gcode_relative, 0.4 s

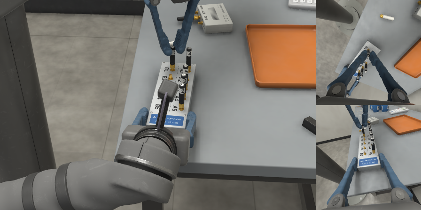R 404 -22 24, -28 86 -42, 95 31 0, 69. L 348 121 82, 0 0 -100, 71 70 0, 8. Camera 694 -627 604, -35 69 -63, 90 45 -1

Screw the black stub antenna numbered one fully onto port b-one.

T1 G91 G1 X0.0 Y0.0 Z0.0 A0.0 B0.0 C0.0 S59.1
T2 G91 G1 X0.0 Y0.1 Z0.0 A-0.5 B0.0 C-46.5 S0.2
